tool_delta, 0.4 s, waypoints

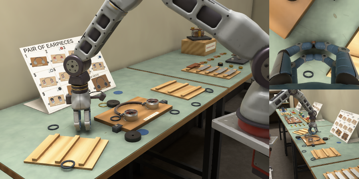R -202 515 1014, 0 100 0, 11 0 -99, 7, tips 18 -12 131, 18 10 131, -18 6 131, -18 -7 130. Camera 1336, -1 34 94, 100 2 0

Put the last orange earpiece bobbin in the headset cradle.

R504499493500500500493t500502499i500495498m500497498r500502499
